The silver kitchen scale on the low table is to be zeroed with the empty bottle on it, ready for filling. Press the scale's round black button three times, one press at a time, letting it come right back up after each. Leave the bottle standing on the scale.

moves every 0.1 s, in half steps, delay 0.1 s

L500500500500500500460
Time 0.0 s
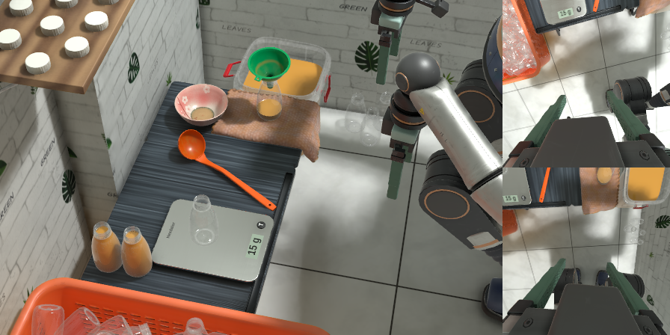C548 R564773567500600499537501593080e593720632 L561773496500600501538499593080e601738441

L482500505499500502460e481486495
L454502516501500504460e451462490
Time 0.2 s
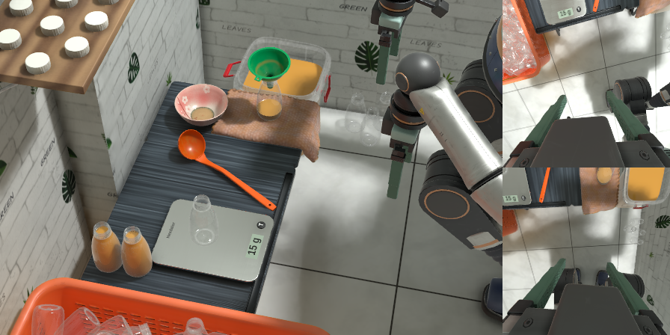C548 R564773567500600499537501593080e593720632 L561773496500600501538499593074e601738441

L430506526503500505460e427448492
L416512532505502505460e424458505
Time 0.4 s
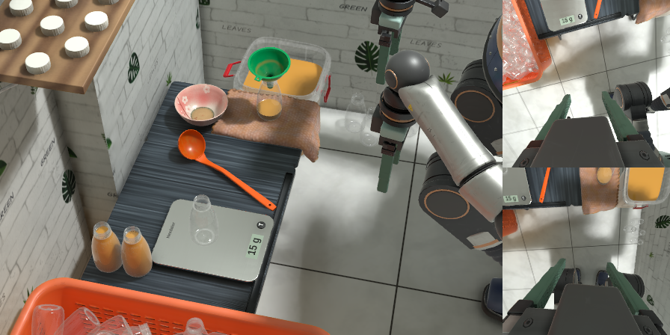C548 R564773567500600499537501593080e593720632 L555773498498600501538500593056e596734440

L410520533504500507460e440496527
L408528532504500509460
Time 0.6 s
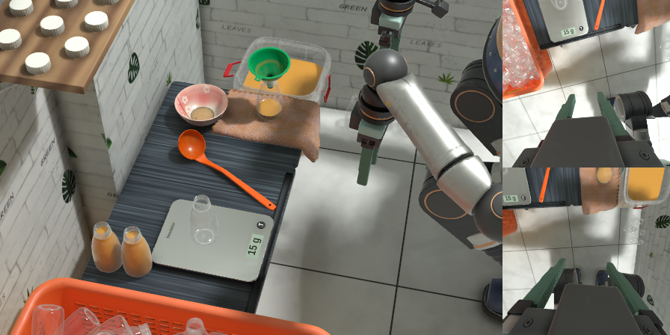C548 R564773567500600499537501593080e593720632 L545775502497600502538499592038e587729441

L412538533504502509467
L414546532504502507500
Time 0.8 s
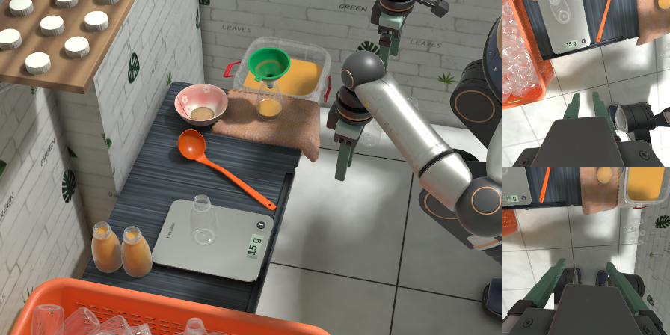C548 R564773567500600499537501593080e593720632 L535778505494600503538499592020e582732445

L421552529504502507500
L425560529504502509500
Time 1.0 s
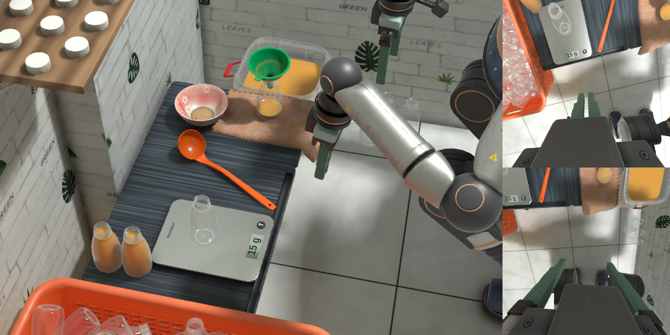C548 R564773567500600499537501593080e593720632 L526783508491600505539499592002e578736451

L430568526502500509500
L435576523502500509500e490536551
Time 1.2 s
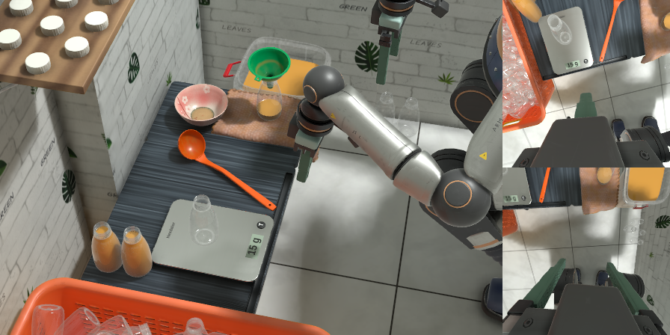C548 R564773567500600499537501593080e593720632 L518790511489599506539499592000e575739456

L444580521504502509500e496536549
L448584521504502509500
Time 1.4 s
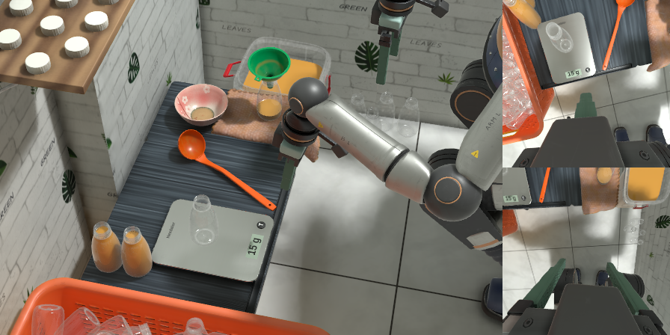C548 R564773567500600499537501593080e593720632 L511798514486599506539500592000e574743461

L453588518504502509500
L460592516504502509500
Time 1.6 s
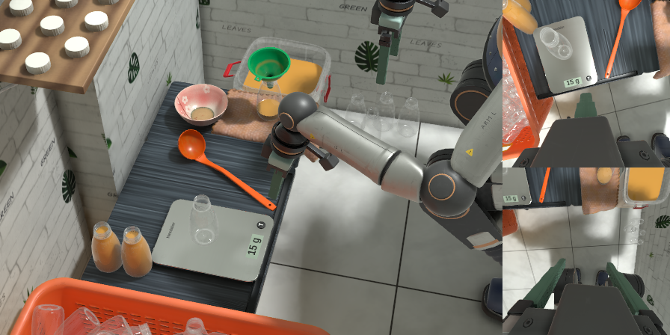C548 R564773567500600499537501593080e593720632 L506807516483598508540500592000e573746466

L469582514502502507500
L478566510502502507500
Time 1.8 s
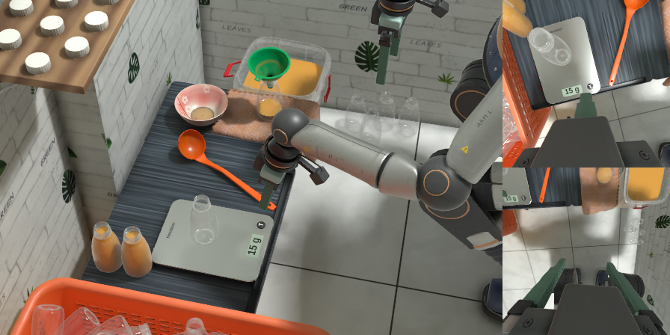C548 R564773567500600499537501593080e593720632 L502817517481598509540500592000e573749471

L486546506
L493526504
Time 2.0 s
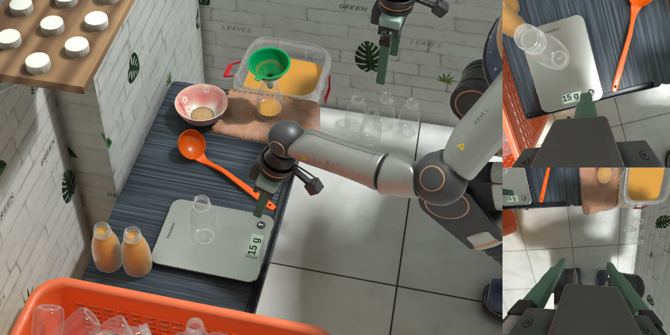C548 R564773567500600499537501593080e593720632 L499823518479597510541500591000e572750475

L497510503
hold
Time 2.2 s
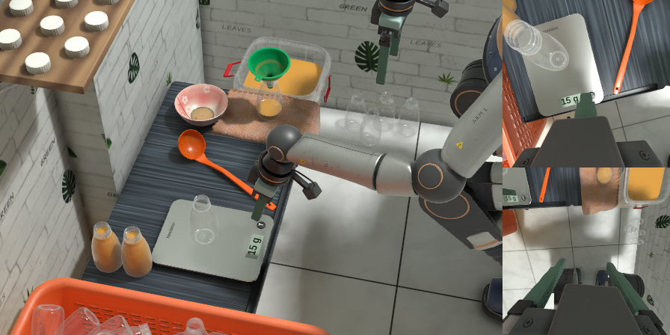C548 R564773567500600499537501593080e593720632 L498825518478597510541500591000e572751477

L502502501
hold
hold
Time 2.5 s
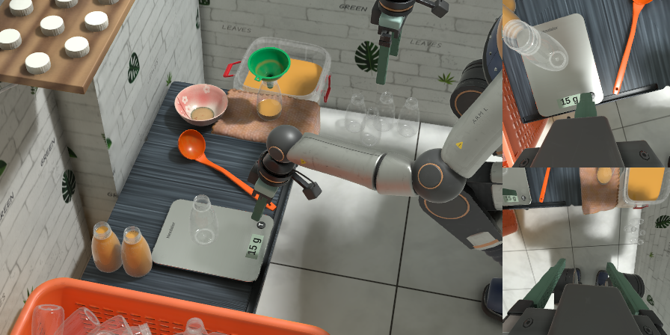C548 R564773567500600499537501593080e593720632 L499826519478597510541500591000e572751477

L503508505
L505518512
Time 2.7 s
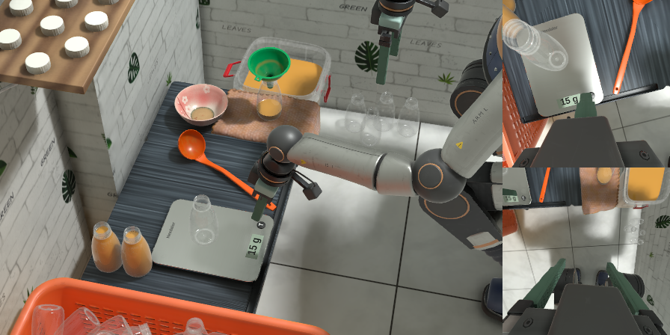C548 R564773567500600499537501593080e593720632 L499826519478597510541500591000e572751477

L505526512
L504530509
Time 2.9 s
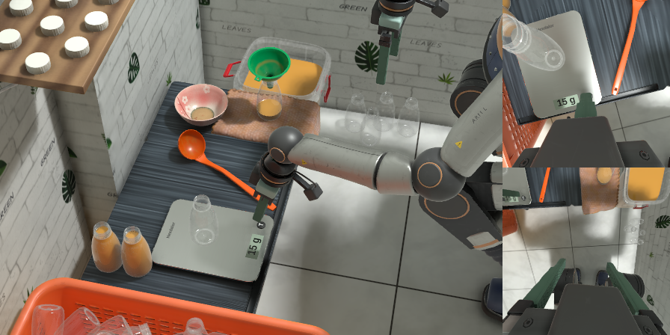C548 R564773567500600499537501593080e593720632 L499828520478597510541500591000e572752478

L505530505
L504528501
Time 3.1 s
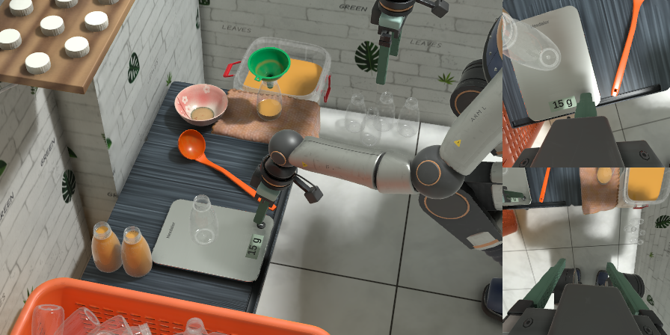C548 R564773567500600499537501593080e593720632 L500832521478597510541500591000e572752480

L504522499
L505514497
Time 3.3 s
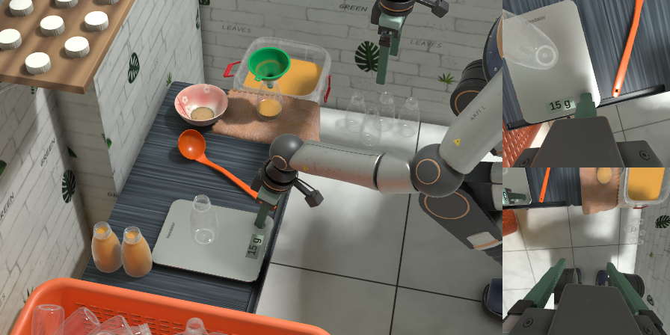C548 R564773567500600499537501593080e593720632 L500834521478597510541500591000e572753482

L504502499
L500484500
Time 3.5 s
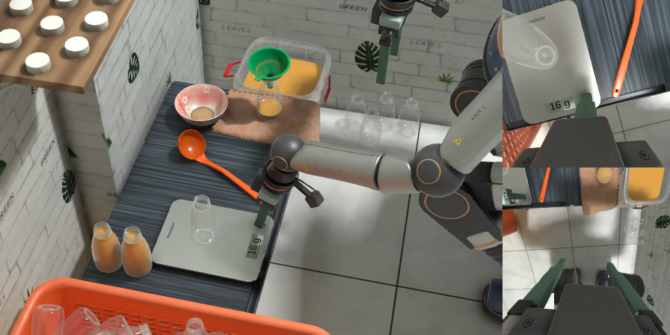C548 R564773567500600499537501593080e593720632 L500834521477597510541500591000e573753482

L498480501
L496492501
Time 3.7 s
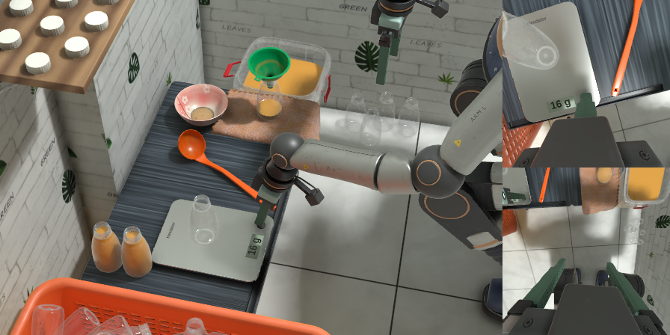C548 R564773567500600499537501593080e593720632 L500832521478597510541500591000e573753481

L500510500
L504520499
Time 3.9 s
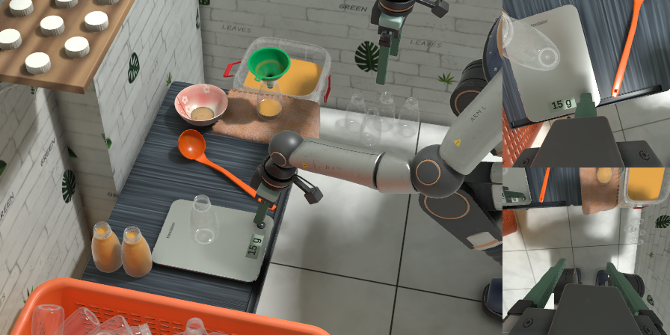C548 R564773567500600499537501593080e593720632 L500832521478597510541500591000e572753481

L505520497
L505516497
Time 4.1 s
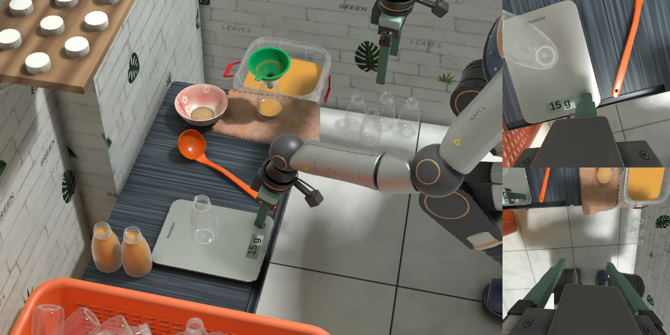C548 R564773567500600499537501593080e593720632 L500834521478597510541500591000e573753482

L504504499
L500484500
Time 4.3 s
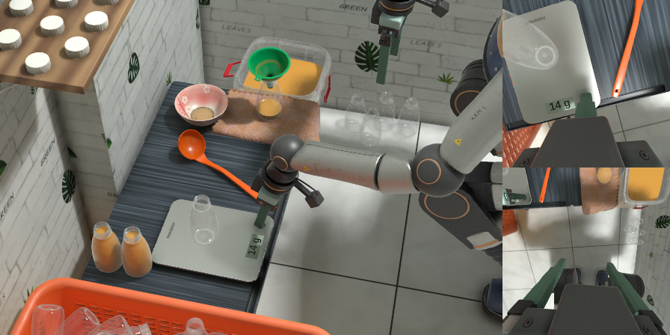C548 R564773567500600499537501593080e593720632 L500834521477597510541500591000e573753482

L498480499
L496492501
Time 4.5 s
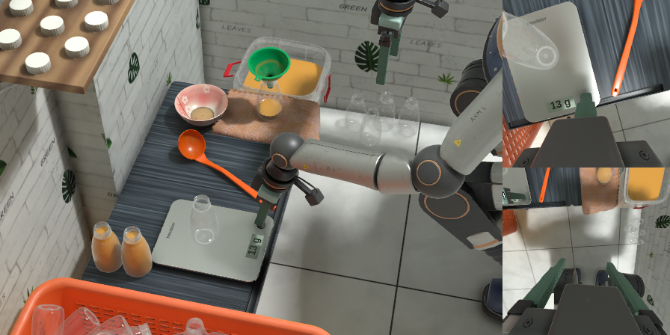C548 R564773567500600499537501593080e593720632 L500832521478597510541500591000e573753481

L500510500
L504520499
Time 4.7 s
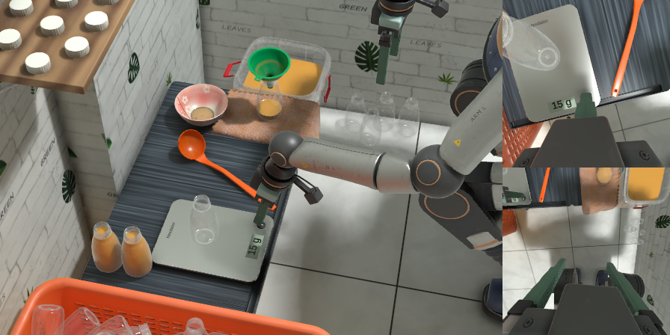C548 R564773567500600499537501593080e593720632 L500832521478597510541500591000e572753481

L507522498
L504516499
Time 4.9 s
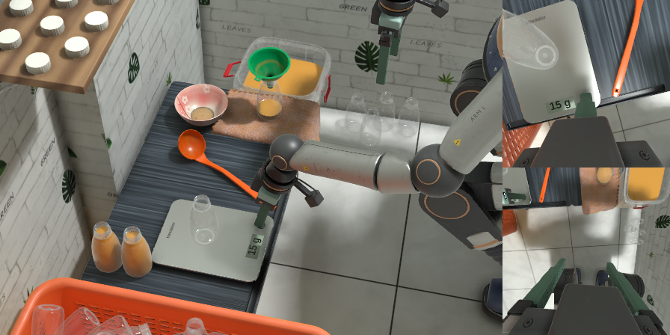C548 R564773567500600499537501593080e593720632 L500834521478597510541500591000e573753482

L504504499
L500484500
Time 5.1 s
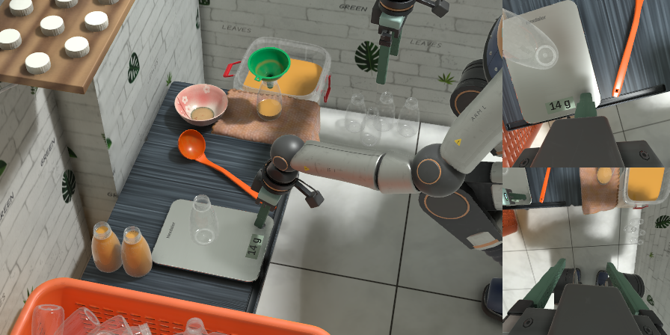C548 R564773567500600499537501593080e593720632 L500834521477597510541500591000e573753482

L498476501
hold
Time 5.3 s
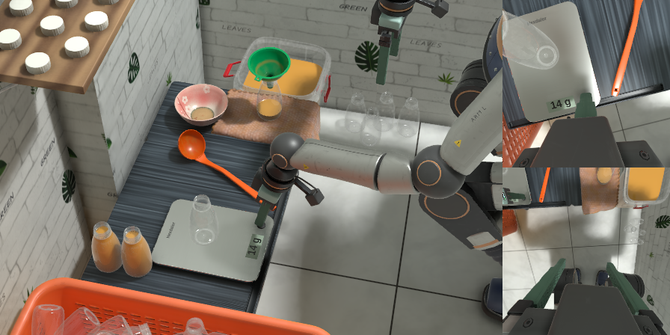C548 R564773567500600499537501593080e593720632 L500832521478597510541500591000e573753481

hold
hold
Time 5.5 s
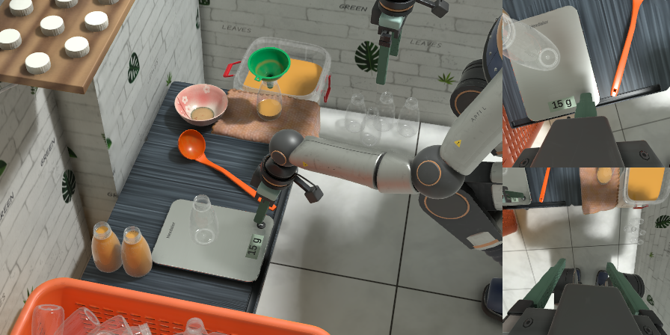C548 R564773567500600499537501593080e593720632 L500831521478597510541500591000e573753481

L502478501500500500540
L504456499500500500540
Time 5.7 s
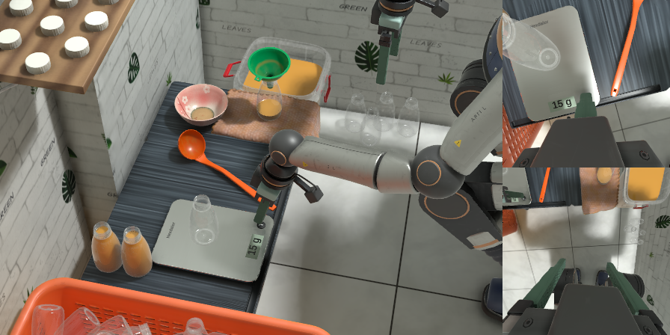C548 R564773567500600499537501593080e593720632 L500830521478597510541500591000e573753481

L511438497500500500540
L521428498500500500540
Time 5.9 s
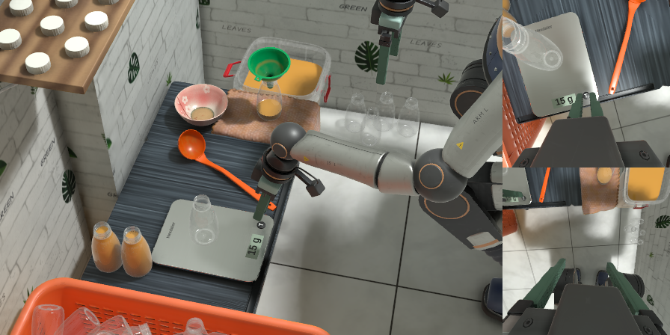C548 R564773567500600499537501593080e593720632 L501825521478597510541500591017e573752478

L530424496500500500540
L537432496500500500540
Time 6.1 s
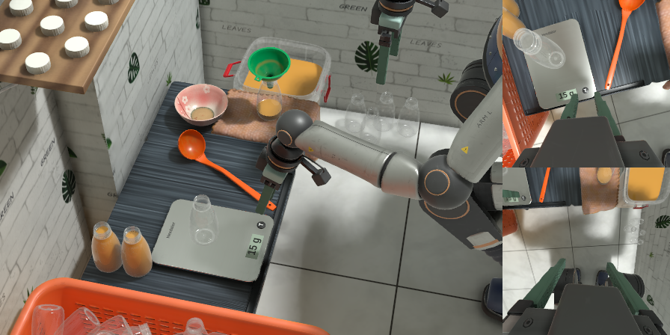C548 R564773567500600499537501593080e593720632 L503816521478597510541500591035e574751474

L532446497500500500540
L524466496
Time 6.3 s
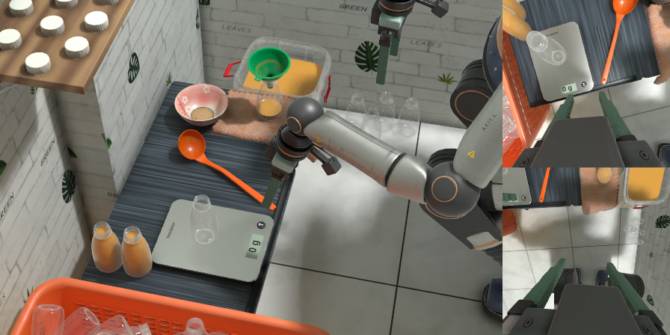C548 R564773567500600499537501593080e593720632 L507809520477597510541501591053e576750469

L511484497
L504496499501500498500
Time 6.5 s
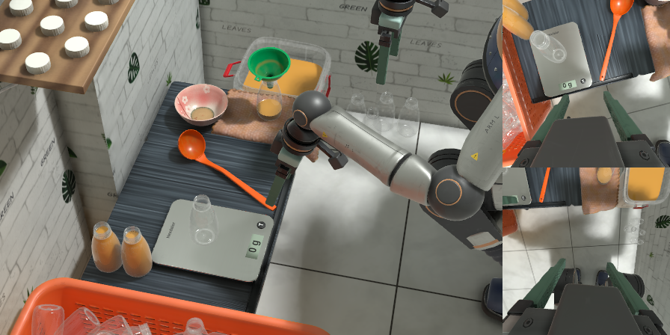C548 R564773567500600499537501593080e593720632 L509806520477597510541501591071e577749466

hold
hold
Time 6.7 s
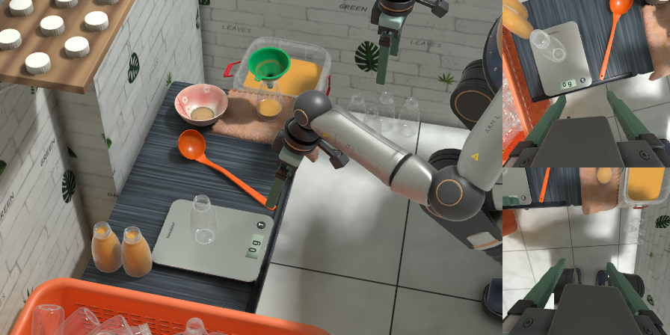C548 R564773567500600499537501593080e593720632 L510806520478597510541500591080e577749466

hold
hold
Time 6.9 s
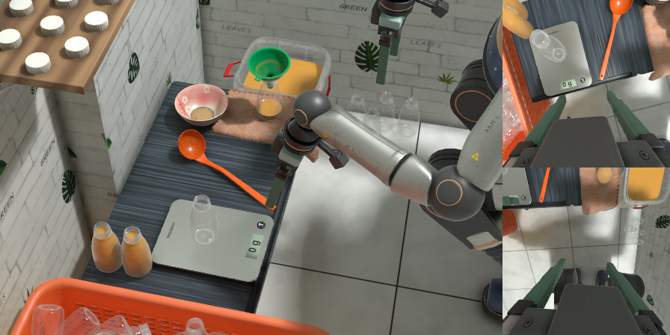C548 R564773567500600499537501593080e593720632 L510806519478597510541500591080e577749466

hold
hold
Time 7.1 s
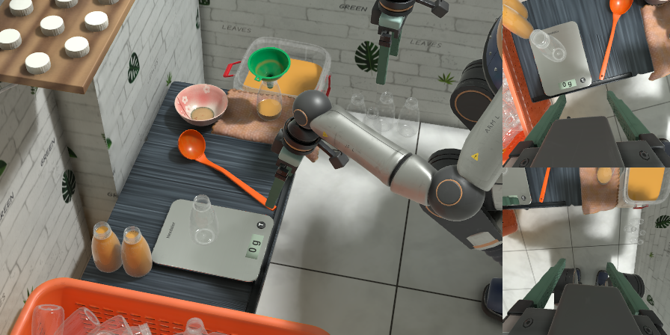C548 R564773567500600499537501593080e593720632 L510806520478597510541500591080e577749466

hold
hold
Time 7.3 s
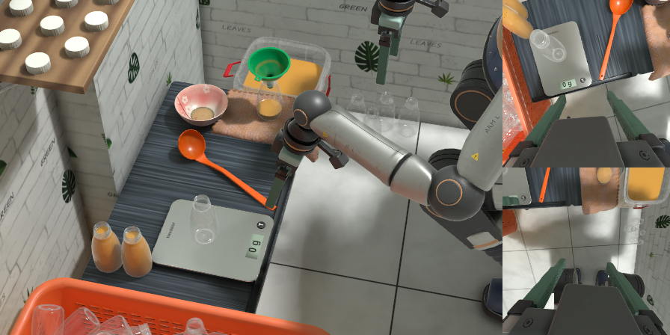C548 R564773567500600499537501593080e593720632 L510806520478597510541500591080e577749466

done
